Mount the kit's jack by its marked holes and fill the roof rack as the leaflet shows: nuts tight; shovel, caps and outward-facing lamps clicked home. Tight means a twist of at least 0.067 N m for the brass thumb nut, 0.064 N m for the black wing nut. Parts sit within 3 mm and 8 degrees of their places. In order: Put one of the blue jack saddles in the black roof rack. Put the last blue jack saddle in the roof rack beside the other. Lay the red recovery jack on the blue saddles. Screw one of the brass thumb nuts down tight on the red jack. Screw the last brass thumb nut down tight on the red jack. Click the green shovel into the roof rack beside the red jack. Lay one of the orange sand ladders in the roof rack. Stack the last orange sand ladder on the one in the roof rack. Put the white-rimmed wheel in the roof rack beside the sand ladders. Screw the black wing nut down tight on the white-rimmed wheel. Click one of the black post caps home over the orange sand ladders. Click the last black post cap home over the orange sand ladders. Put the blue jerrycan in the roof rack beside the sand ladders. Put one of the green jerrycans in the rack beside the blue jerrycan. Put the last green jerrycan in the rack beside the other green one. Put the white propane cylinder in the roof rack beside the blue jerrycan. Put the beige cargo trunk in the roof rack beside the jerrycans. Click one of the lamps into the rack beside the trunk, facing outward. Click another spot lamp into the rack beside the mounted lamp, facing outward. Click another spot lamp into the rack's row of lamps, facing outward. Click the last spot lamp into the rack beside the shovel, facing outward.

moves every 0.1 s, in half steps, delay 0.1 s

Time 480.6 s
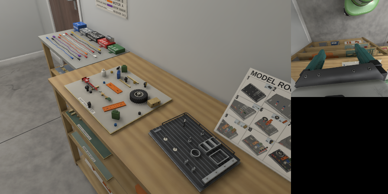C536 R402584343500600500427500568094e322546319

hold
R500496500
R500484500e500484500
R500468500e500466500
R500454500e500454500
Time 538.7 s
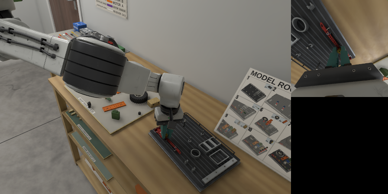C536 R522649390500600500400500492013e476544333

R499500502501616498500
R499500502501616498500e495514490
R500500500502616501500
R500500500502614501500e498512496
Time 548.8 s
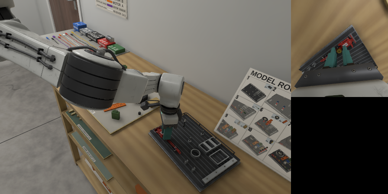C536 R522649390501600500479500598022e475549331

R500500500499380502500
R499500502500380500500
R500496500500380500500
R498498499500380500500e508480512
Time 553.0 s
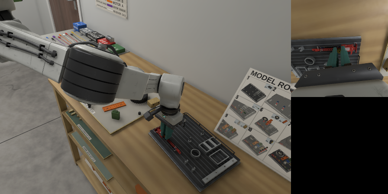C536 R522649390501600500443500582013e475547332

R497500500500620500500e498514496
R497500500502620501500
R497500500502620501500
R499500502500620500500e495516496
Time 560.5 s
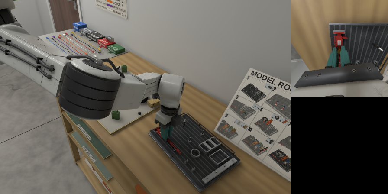C536 R522649390500600499579501561013e473554329

R499500502500596500509e495518496
R499500502500570500500
R499500502501538498500
hold
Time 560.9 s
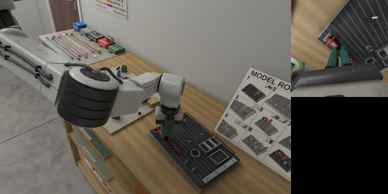C536 R522650390500600499600500496013e472557328

R498498499500502500500
hold
hold
R500500500
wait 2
R500500500500462500500e506490505
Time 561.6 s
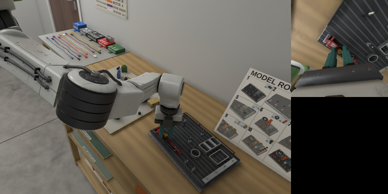C536 R522649390500600499599500490022e472558328

R500500500502422501500
R500498500502396501500e509478508
R501498498500386500500
R501498498500380500500e506476505
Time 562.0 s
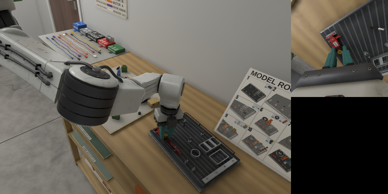C536 R522650390500600500593500536022e473555329

R498500499500380500500
R500498500500380500500e508476509
R499498502500380500500
R500500500500380500500
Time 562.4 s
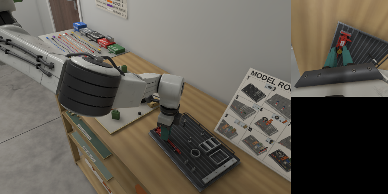C536 R522649390500600500533500594022e474551330

R500502500500380500500e508486507
R501498498500380500500
R500498500499380502500e506482508
R500498500500380500500
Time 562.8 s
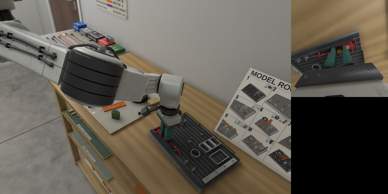C536 R522650390500600500449500586022e475547332

R499500502500380500500e505484507
R498502499500380500500
R500498500500380500500
R500500500500380500500e506488511
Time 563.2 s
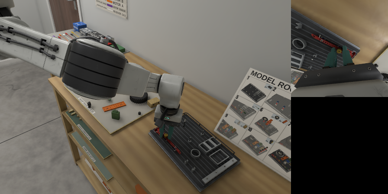C536 R522649390500600500401500516022e476544333

R500498500500380500500
R500498500500380500500e505484510
R500496500500380500500
R500500500500380500500
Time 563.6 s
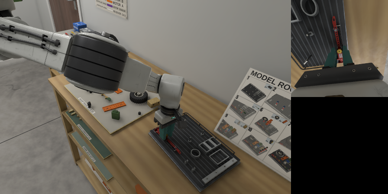C536 R522649390500600500424500435022e477542335

R498502499500380500500e503496505
R500500500500380500500
R500498500500380500500e505488510
R500498500500380500500
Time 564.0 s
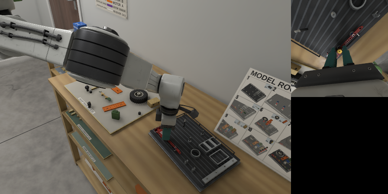C536 R522650390500600500501500400022e478540336

R500498500500384500478
R500500500500404500500e502492504
R500500500500430500500
R500500500500462500500
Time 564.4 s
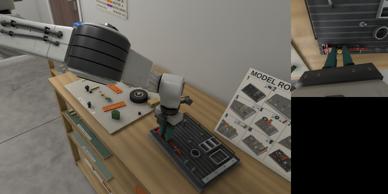C536 R522650390500600500573500432022e478539337

R498500499500486500500
hold
hold
hold
